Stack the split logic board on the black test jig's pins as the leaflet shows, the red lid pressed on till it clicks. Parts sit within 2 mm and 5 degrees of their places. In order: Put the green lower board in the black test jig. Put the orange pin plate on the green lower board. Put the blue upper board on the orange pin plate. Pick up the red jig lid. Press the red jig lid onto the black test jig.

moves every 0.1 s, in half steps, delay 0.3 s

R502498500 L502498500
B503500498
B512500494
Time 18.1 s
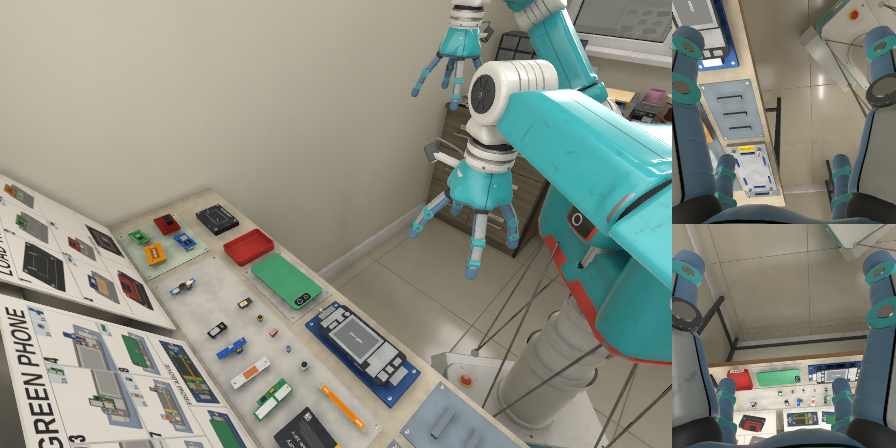C538 R566557438501600500486500401126t500427623i572500623m500572623r428500623e622517484 L553583350500600500514500599126t500573623i573500623m500427623r427500623e574541282

B524500488
B535499481
B545499476
B554498474
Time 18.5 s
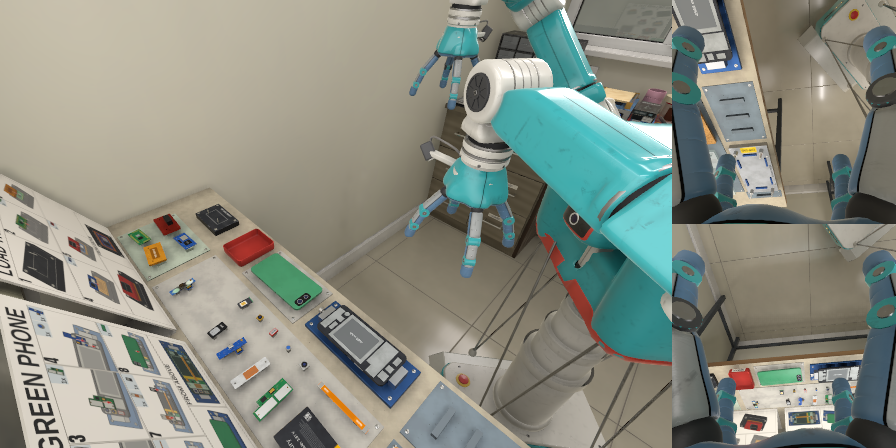C538 R565556439500600500486500401126t500427623i572500623m500572623r428500623e620517484 L552583351500600500514500599126t500573623i573500623m500427623r427500623e572541283

L498498502 B560497473
B564496472
R502498502 B566496475
B565495480
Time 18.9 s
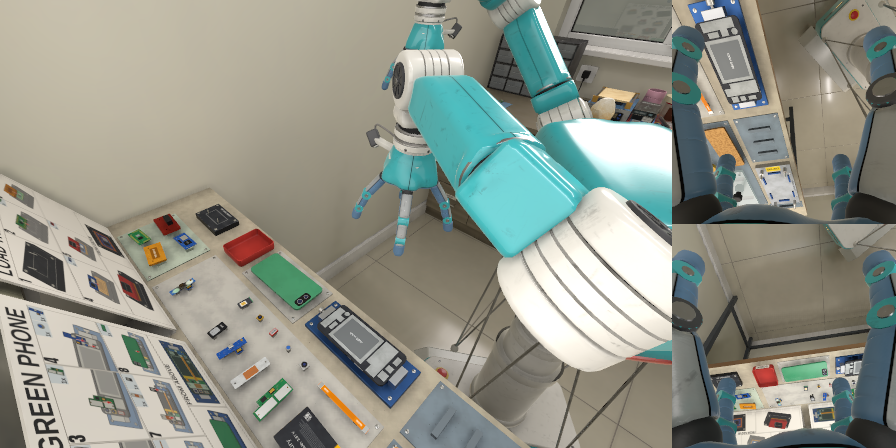C538 R550556448500600500479500402126t500427623i572500623m500572623r428500623e609517489 L532583361500600500521500598126t500573623i573500623m500427623r427500623e547541292

R500498500 B561495483
R502496498 L504496498 B555494488
B547494497
B537493505
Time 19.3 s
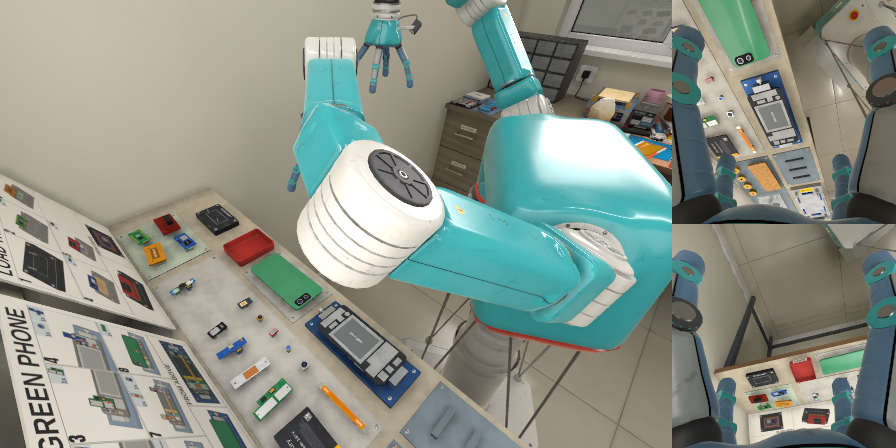C538 R529557466501600500467500405126t500427623i572500623m500572623r428500623e594517499 L499583382500600500533500594126t500573623i573500623m500427623r427500623e511541309

B526493511
B513493517
B503492522
B499493518
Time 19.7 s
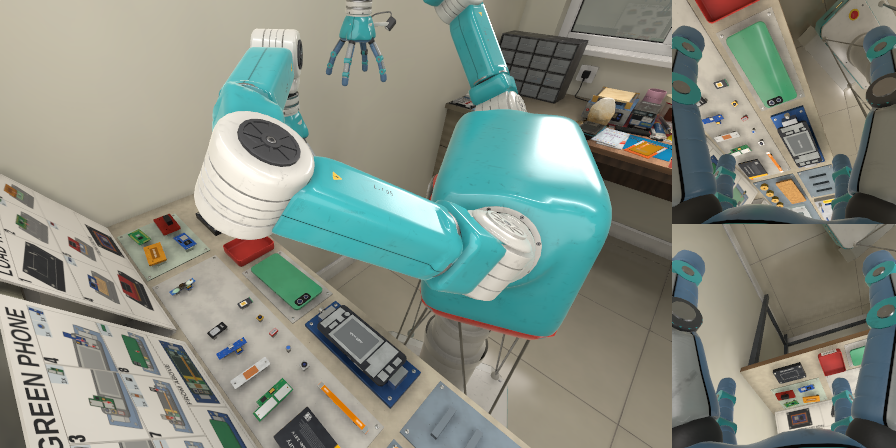C538 R516557478501600499461500408126t500427623i572500623m500572623r428500623e583517506 L481583396500600499539500592126t500573623i573500623m500427623r427500623e485541323

B499494518
B500495525
B500496534
B500497542
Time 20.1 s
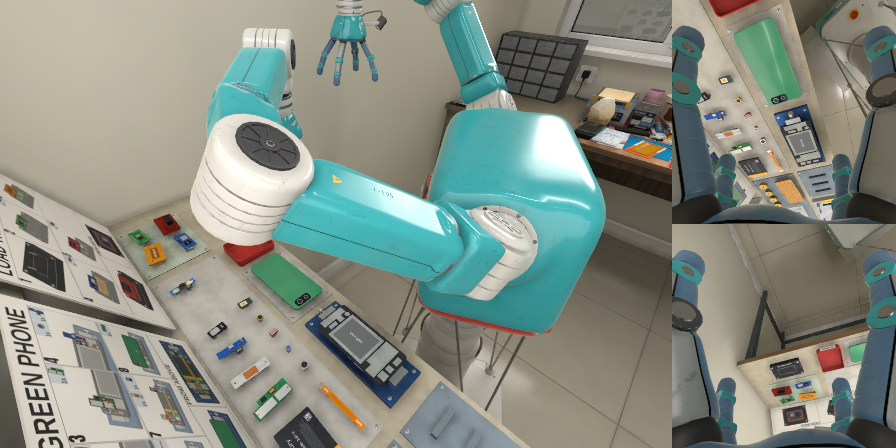C538 R511557475500600500465500406126t500427623i572500623m500572623r428500623e576517507 L480583392500600500535500594126t500573623i573500623m500427623r427500623e484541321

B501498548
R500498500 L500498498 B502500554
R498498498 B503502561
B505504566
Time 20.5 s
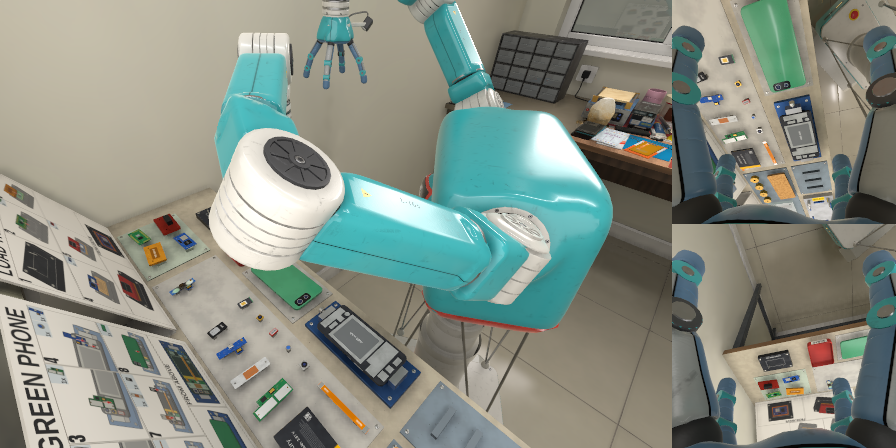C538 R503557468500600500475500403126t500427623i572500623m500572623r428500623e565517507 L480583382500600500525500597126t500573623i573500623m500427623r427500623e491541314

B506506570
B506508574
R500498498 B507511576
B507514574
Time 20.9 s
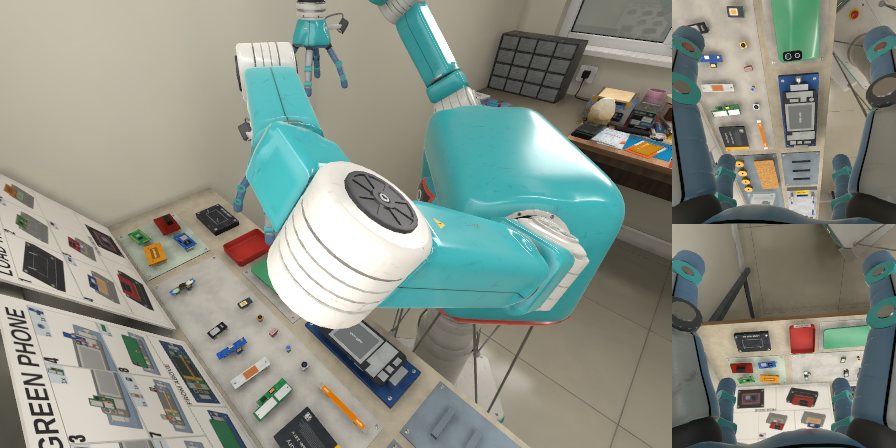C538 R491556455501600500490500400126t500427623i572500623m500572623r428500623e545517503 L482583367500600500510500599126t500573623i573500623m500427623r427500623e506541299

L500498498 B507516570
B507519567
B507522567
B506525562
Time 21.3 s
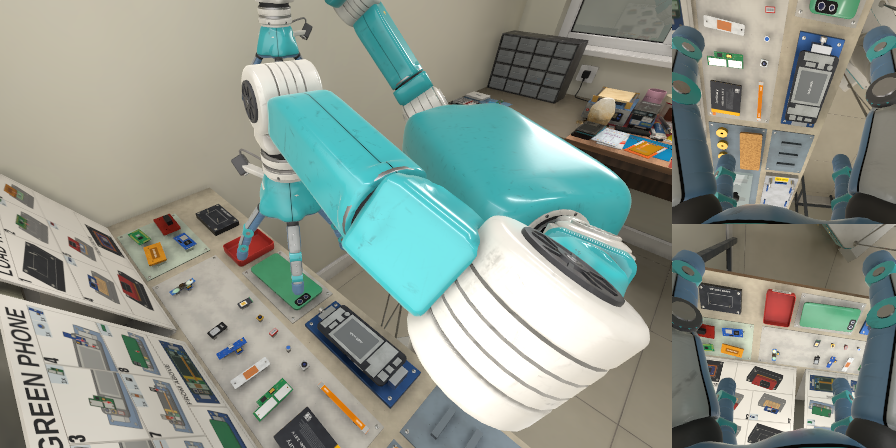C538 R475557428501600500518500402126t500427623i572500623m500572623r428500623e516517490 L491583341500600500482500598126t500573623i573500623m500427623r427500623e530541284

B505527559
B505530555
B505533552
B504535549
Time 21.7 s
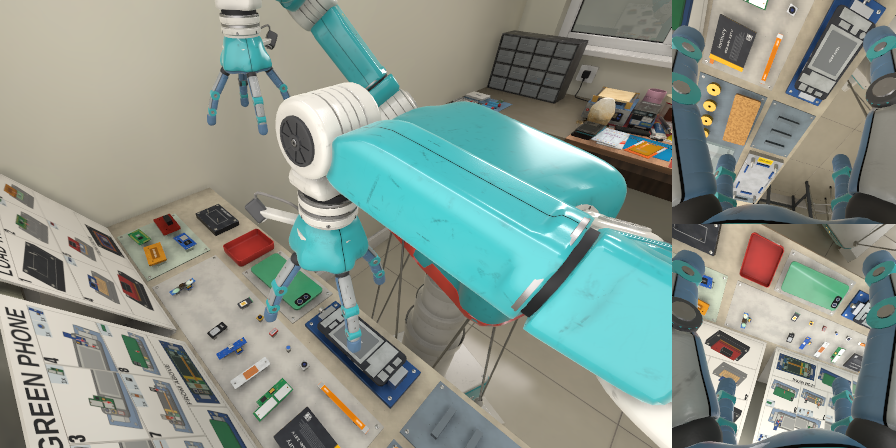C538 R466557400501600500543500410126t500427623i572500623m500572623r428500623e491517471 L504583320501600500457500590126t500573623i573500623m500427623r427500623e556541275

B503538544
B502540538
B502543532
B501545525
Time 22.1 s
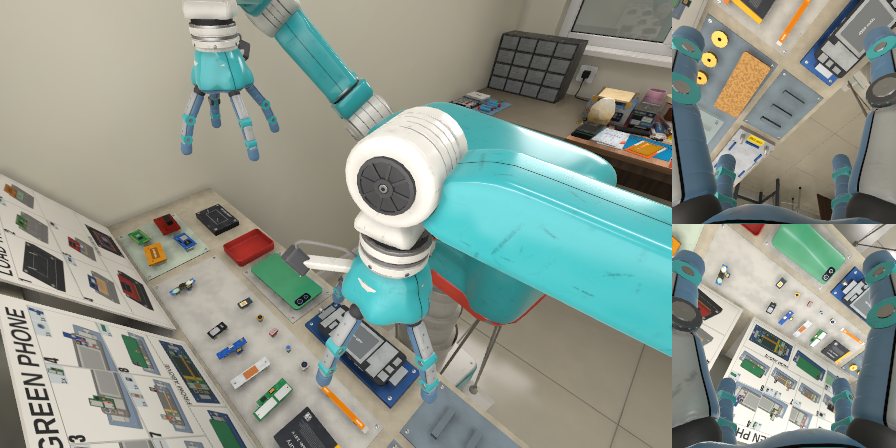C538 R464557376501600500561500421126t500427623i572500623m500572623r428500623e472517450 L518583305501600500439500579126t500573623i573500623m500427623r427500623e579541272

B500547518
B499548513
R505496506 B499549512
B499549515
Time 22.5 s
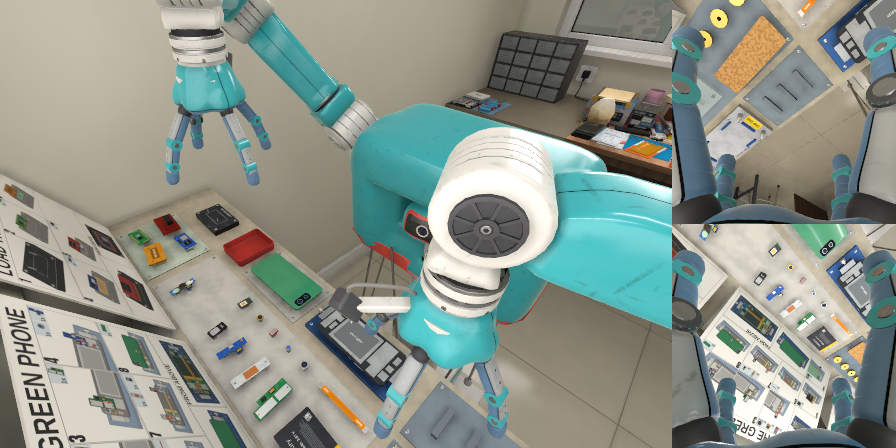C538 R465557359501600501572500430126t500427623i572500623m500572623r428500623e462517432 L528583297501600500428500570126t500573623i573500623m500427623r427500623e595541274

hold
hold
hold
hold
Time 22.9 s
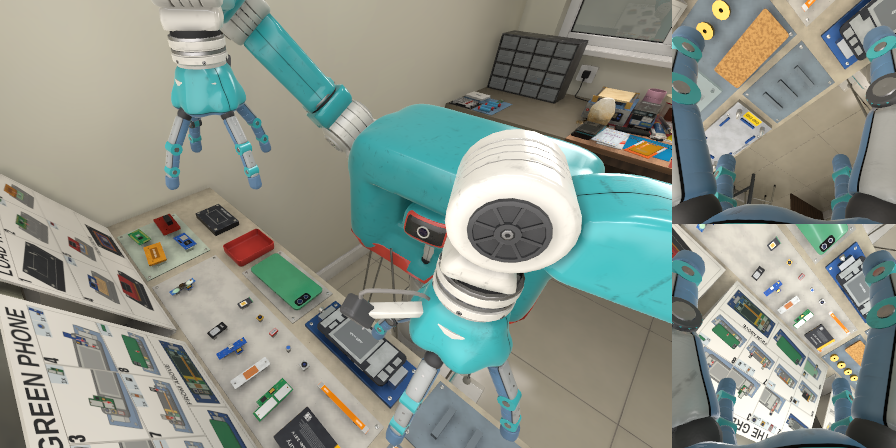C538 R465557357501600500573500432126t500427623i572500623m500572623r428500623e460517429 L530583296501600500427500568126t500573623i573500623m500427623r427500623e598541274

hold
hold
hold
R500498502
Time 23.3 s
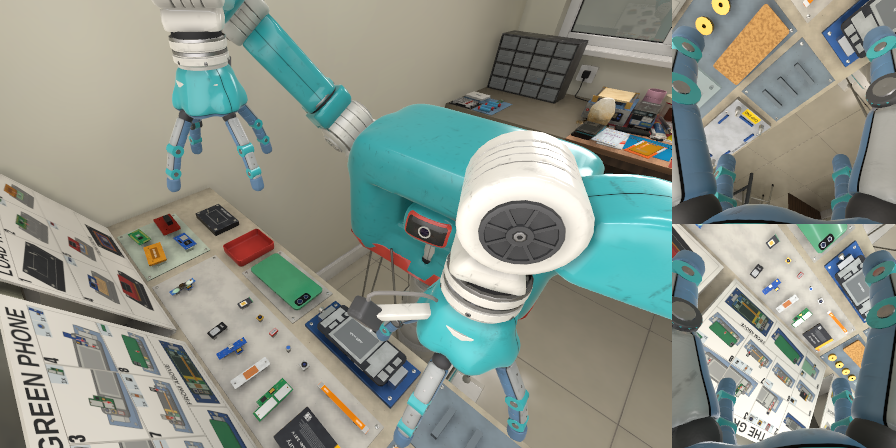C538 R466557356501600500574500433126t500427623i572500623m500572623r428500623e460517428 L532583296501600500426500567126t500573623i573500623m500427623r427500623e600541275

hold
hold
R495502509500502500500t500502500i499500500m500499500r501500500 B500500500
R486510518500506500500t500510500i490500500m500490500r510500500
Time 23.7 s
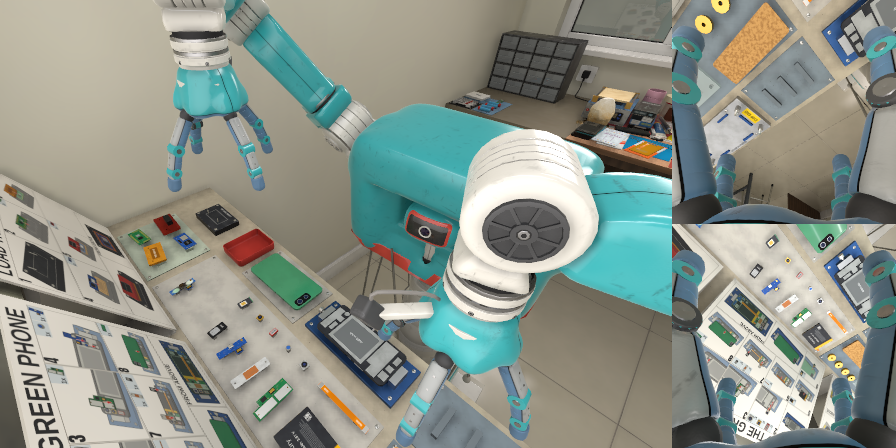C538 R466557356501600500574500433126t500427623i572500623m500572623r428500623e460517428 L532583296501600500426500567126t500573623i573500623m500427623r427500623e600541275

R477522533500512500500t500512500i488500500m500488500r512500500
R453530551500518500500t500510499i489500499m500489499r511500499 L492498503500502500500
R439542569500524500500t500507499i490500499m500490499r510500499e473526569 L488498505
R441544570498524500500t500506500i489500500m500489500r511500500e477528571 L501496506
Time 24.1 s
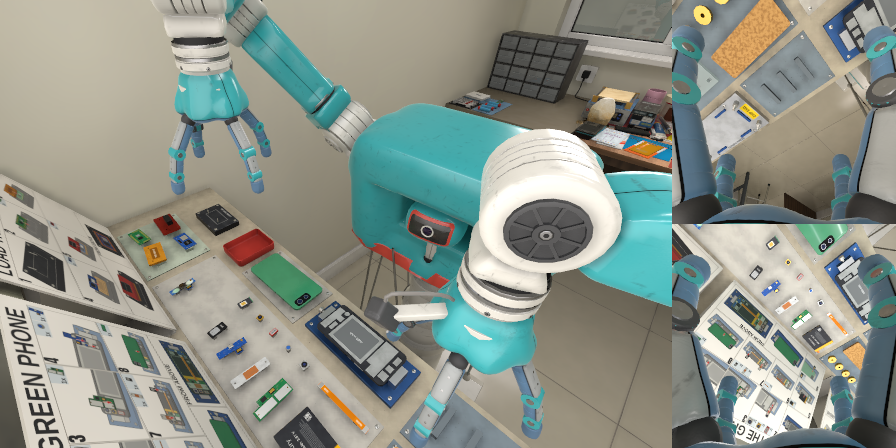C538 R466558356501600501574500433125t500431624i569500624m500569624r431500624e459518428 L535583296500600500425500566126t500573623i573500623m500427623r427500623e603541277

R442546564500524500500t500505500i488500500m500488500r512500500 L508496501
R438550561502524500500t500506500i488500500m500488500r512500500 L506498497
R436550561500522500500t500507500i488500500m500488500r512500500 L504498498500498500500
R436548565500524500500t500508500i488500500m500488500r512500500
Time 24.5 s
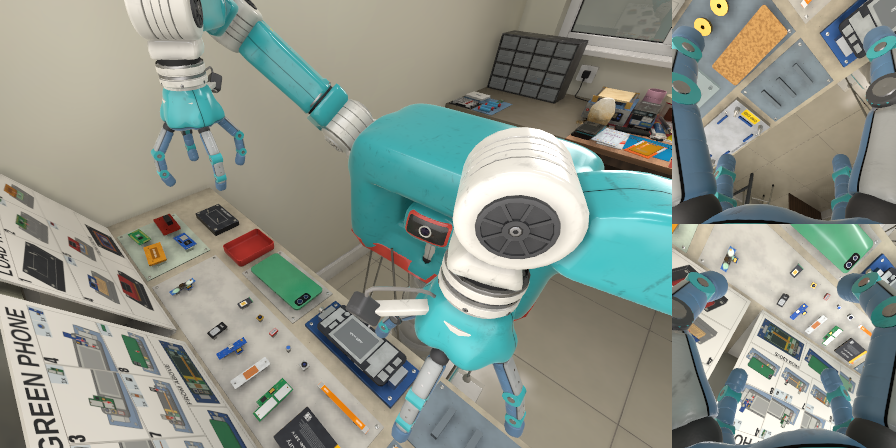C538 R452568372501600500559499420096t500444623i553500623m500553623r447500623e454523443 L532583297500600500426500568126t500573623i573500623m500427623r427500623e600541276

R439546569500524502500t500509500i488500500m500488500r512500500
R437548567500524502500t500509500i495500500m500495500r505500500e496536555
R437548567500526500500t500510500i495500500m500495500r505500500e499536552
R437546567500526500500t500506500i498500500m500498500r502500500e501538548
